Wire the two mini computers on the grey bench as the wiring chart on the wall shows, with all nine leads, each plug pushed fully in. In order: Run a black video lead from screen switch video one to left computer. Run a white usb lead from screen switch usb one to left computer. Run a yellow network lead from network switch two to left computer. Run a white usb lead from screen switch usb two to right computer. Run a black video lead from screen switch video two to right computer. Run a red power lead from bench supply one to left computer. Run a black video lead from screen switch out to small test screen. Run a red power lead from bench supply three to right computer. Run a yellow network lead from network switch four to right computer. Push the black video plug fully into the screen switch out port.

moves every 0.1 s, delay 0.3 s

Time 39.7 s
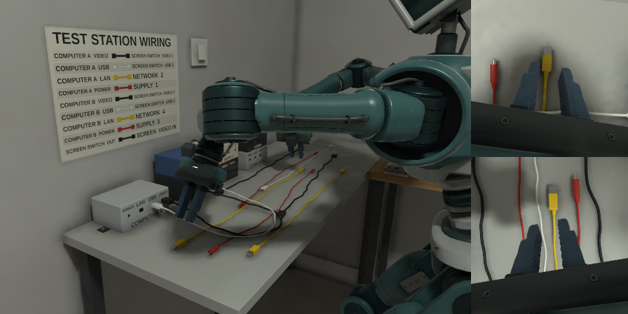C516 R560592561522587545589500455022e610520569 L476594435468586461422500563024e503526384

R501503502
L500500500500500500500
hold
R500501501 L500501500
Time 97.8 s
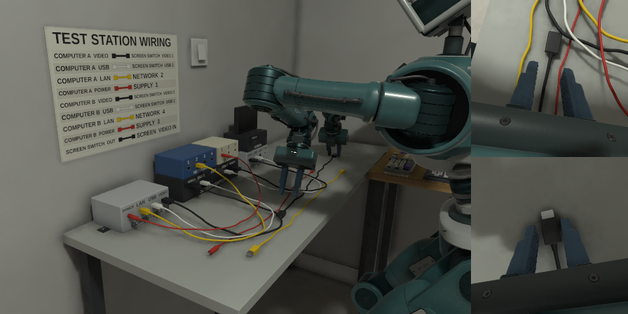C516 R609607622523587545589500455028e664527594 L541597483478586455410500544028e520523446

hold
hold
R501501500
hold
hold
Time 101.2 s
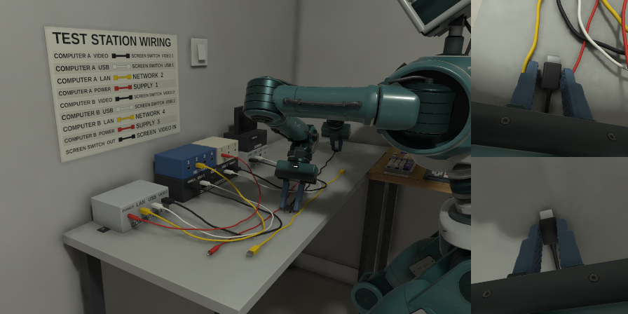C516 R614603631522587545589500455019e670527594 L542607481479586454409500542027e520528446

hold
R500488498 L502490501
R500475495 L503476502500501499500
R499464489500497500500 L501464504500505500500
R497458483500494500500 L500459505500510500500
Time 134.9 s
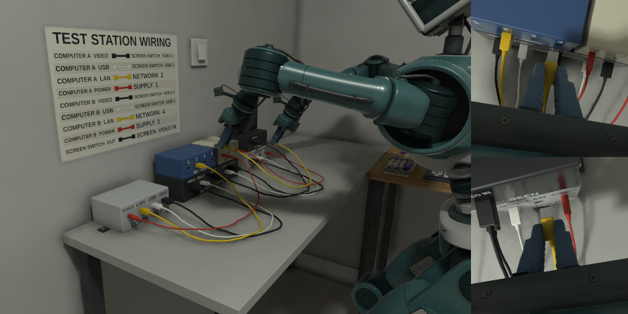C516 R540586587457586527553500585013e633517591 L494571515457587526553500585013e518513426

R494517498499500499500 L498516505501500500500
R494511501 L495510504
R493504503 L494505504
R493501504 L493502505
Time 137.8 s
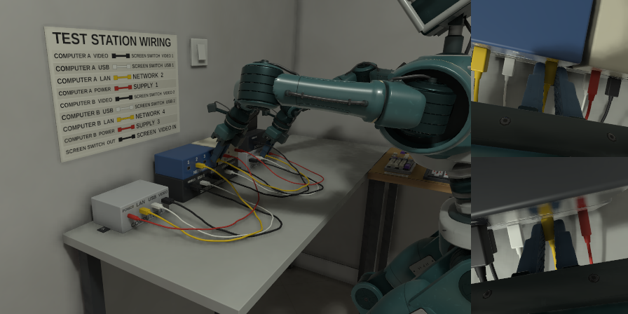C516 R531599588460588524552501585016e622523588 L489583521457586528554500584017e517520432

R507484495 L506487496
R512473493 L511477493
R516464491500501499500 L515468491500499499500
R519460489499503498538 L517463489499497498539
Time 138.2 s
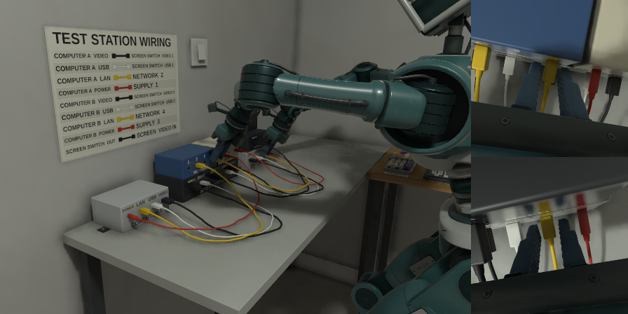C516 R532598588460588524552500585023e623523588 L489582521457586527554500584022e517520432

R520459488499504498500 L519463489498496497500
R523462486498504497500 L522468487498495497500e505478493
R529467483498505497500 L528475483497495496500
R533471480498505497500 L533482479497495496500
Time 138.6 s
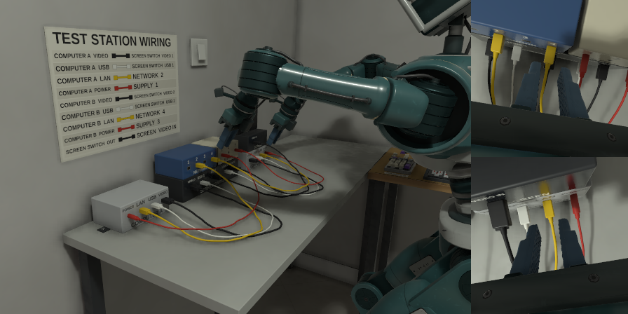C516 R537585585460588525553500585023e630515590 L494571517457586527553499585022e518513428

R535474479498505497500e520484500 L535489477498495496500
R536476479499505497500e520485499 L536495476498495496500
R537477479499505497500e520488499 L537498476498495496500
R532481481498505497500e517491499 L532498480498496496500
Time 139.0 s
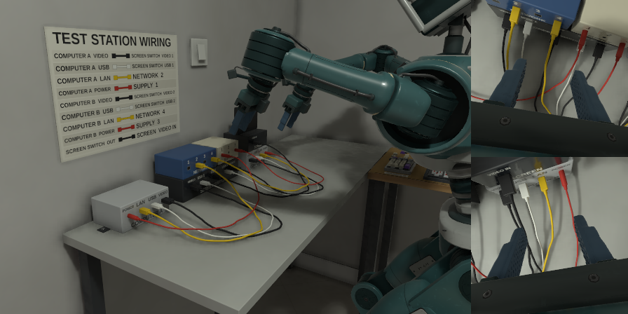C516 R551568576465591525560501580061e639508591 L508557509460590520546500589059e520505423

R523486486498504498500 L524499485498497497500
R514492492 L514500491498498498500
R506497496 L506500497499499499500
hold
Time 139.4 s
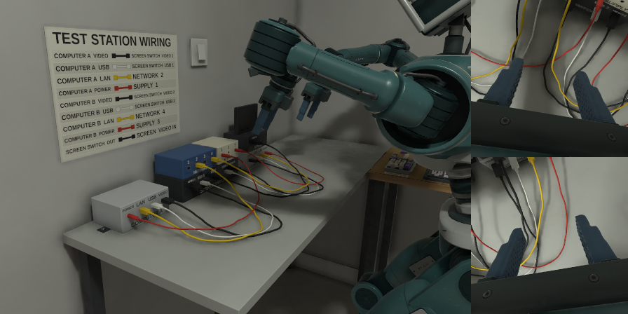C516 R565559568470592526565500576061e647503590 L522556500463592516540500592061e521502419

hold
hold
hold
L493505505501501501472
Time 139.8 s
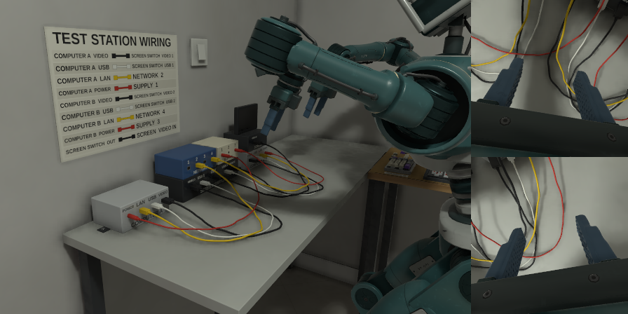C516 R570556565472593525567500574061e650502590 L527555497465593514538501593061e521501418

L485511510501502501500
L479517515501503502500
L474519520502505503500
L472520521502505504500e496511509
L472521521502505504500e497510511
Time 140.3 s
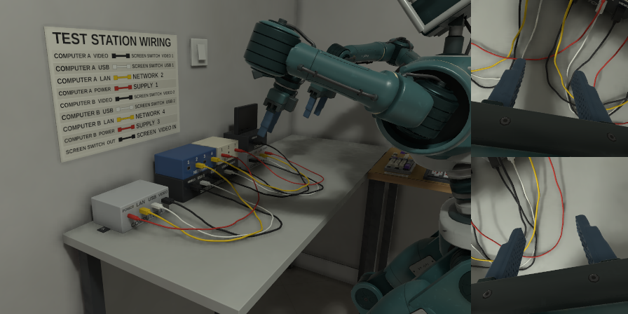C516 R570556565472593525567500574061e649502590 L524558499465592515539500592051e520503419

L472521521502505503500
L472522521502505503500
L474524519502505504500
L477527517502504504500
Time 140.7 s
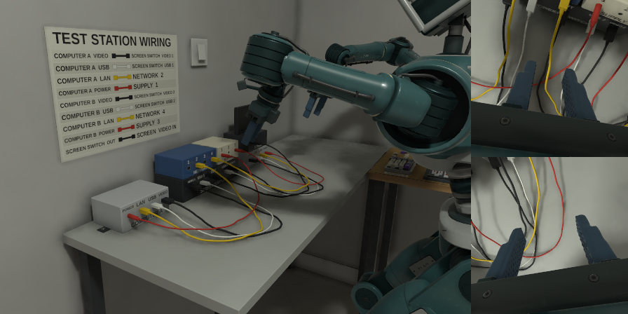C516 R570556565472593525567500574061e649502590 L512567508461590519545500589033e519508424

L481532513502503503500
L486536510
L487537509501501501500
L486534509
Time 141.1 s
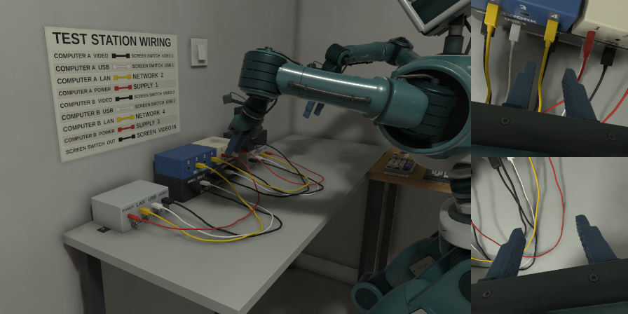C516 R570556565472593525567500574061e649502590 L501576516459588524551500586033e518515429

L487527507
L491518505
L496508503
hold
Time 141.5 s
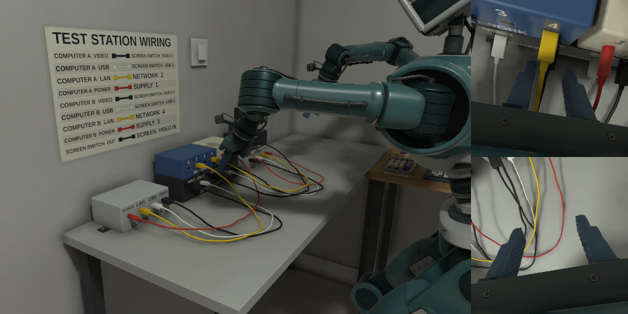C516 R570556565472593525567500574061e649502590 L493593521457587526553500585033e517524434

L500500500
L500500500500500500467
hold
hold
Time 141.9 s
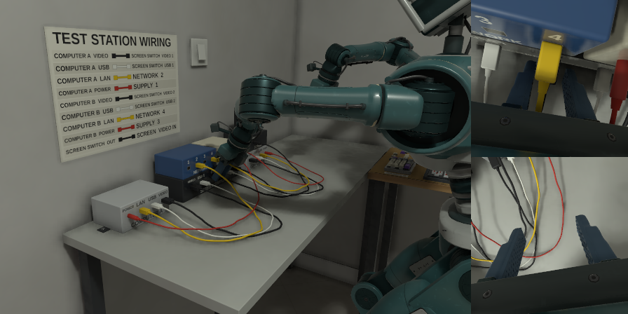C516 R570556565472593525567500574061e649502590 L491598522457587526553500585033e517527436

hold
hold
hold
hold
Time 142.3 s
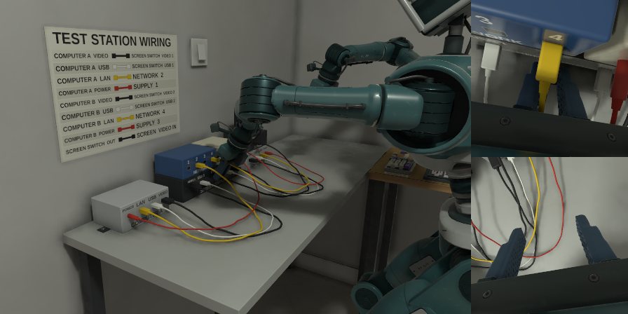C516 R570556565472593525567500574061e649502590 L491598522457587526553500585019e517527436

hold
L499499501
L497499502
L494498504
L491498506
L491498505501500501500
hold
L495499503
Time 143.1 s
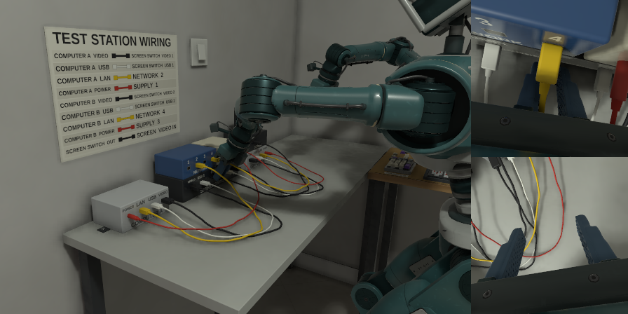C516 R570556565472593525567500574061e649502590 L491598522458587526553500585019e518527437

L499500500
hold
hold
hold
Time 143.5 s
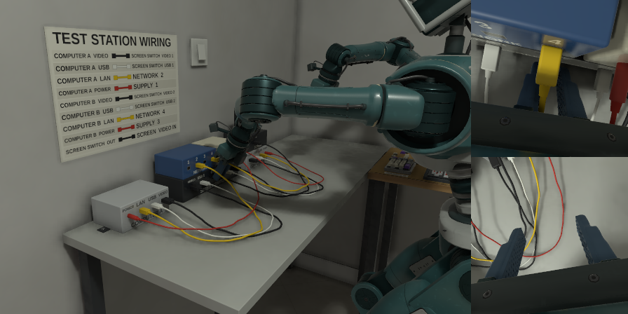C516 R570556565472593525567500574061e649502590 L491598522459587526553500585019e518527437

L499500501500500500510
hold
L500500500
hold
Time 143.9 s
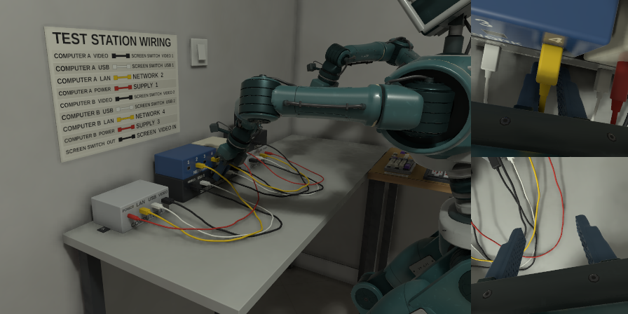C516 R570556565472593525567500574061e649502590 L491598522458587526553500585019e517527436

L502495498
L507486495
L512474492
L516465490500499500500
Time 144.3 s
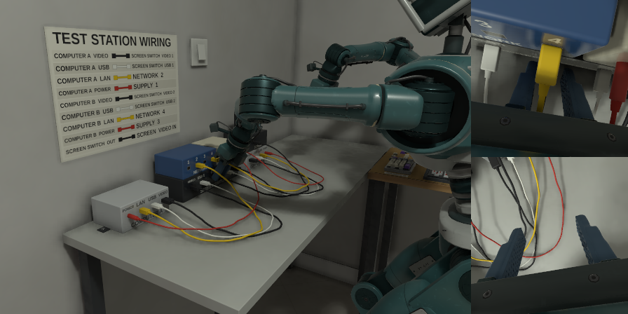C516 R570556565472593525567500574061e649502590 L491598522458587526553500585029e517527436

L519460489499497499532e501475488
L520460488498496497500e503472492
L523462486498496496500e503476490
L527467483498495496500
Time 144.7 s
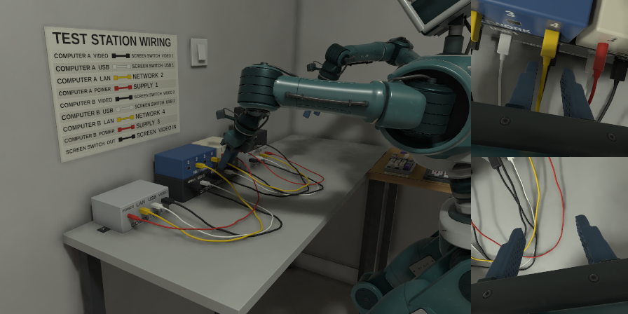C516 R570556565472593525567500575061e649502590 L497585518458587526552500585029e517521432

L531471480498495496500
L533474479498495497500
L535475478497495497500
L535477478497495496500
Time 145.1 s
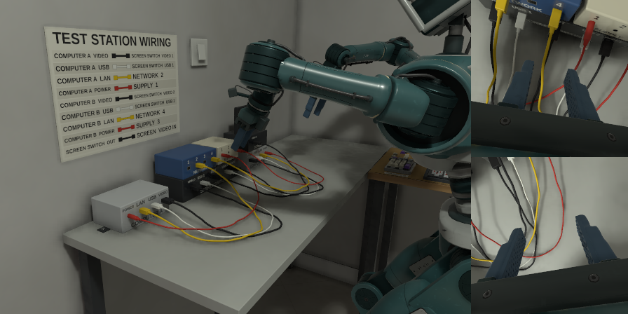C516 R570556565472593525567500574061e649502590 L508569512461589521546499589042e518511427

L531481480498496496500
L523485485498497497500
L514491491499498498500
hold
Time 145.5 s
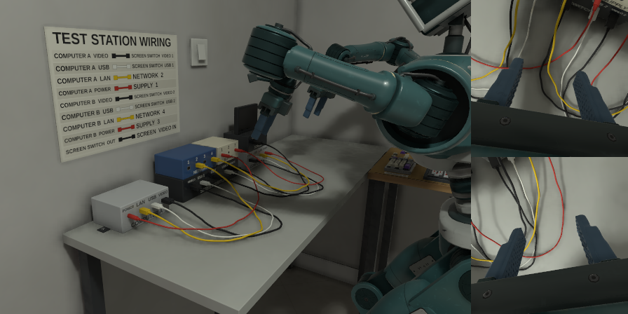C516 R570556565472593525567500574061e649502590 L521560503463592516541500591061e520504422

hold
hold
hold
hold
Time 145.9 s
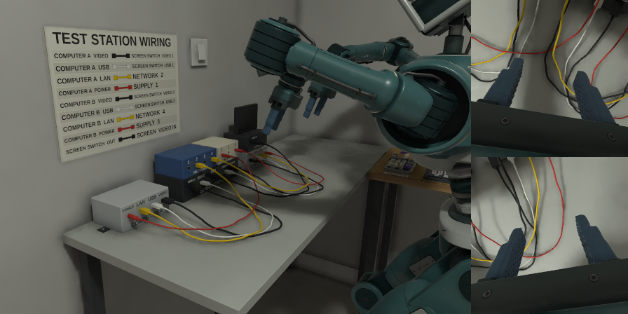C516 R570556565472593525567500574061e649502590 L528556498465593514538500593061e521501420

L501500501
hold
hold
hold
hold
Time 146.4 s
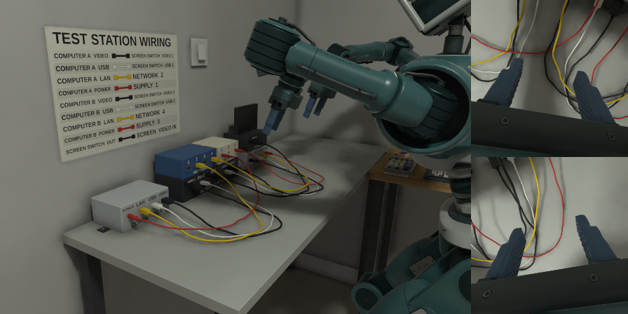C516 R570556565472593525567500574061e649502590 L528556499465593514538500593061e521501421

hold
hold
hold
hold
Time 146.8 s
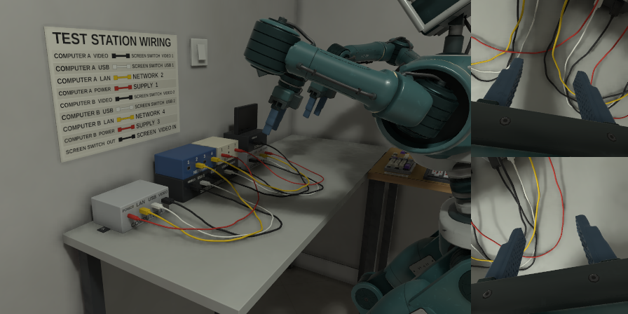C516 R570556565472593525567500574061e649502590 L528556499465593514538500593061e521501421

hold
hold
hold
hold
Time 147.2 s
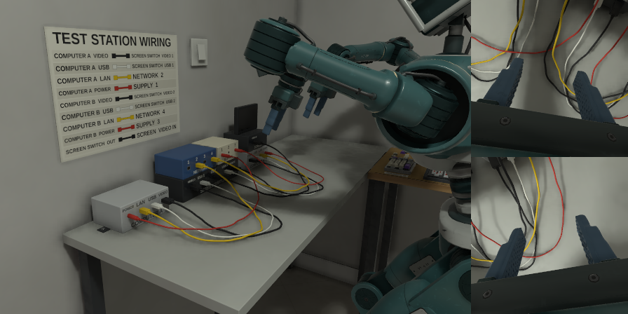C516 R570556565472593525567500574061e649502590 L528556499465593514538500593061e521501421

done
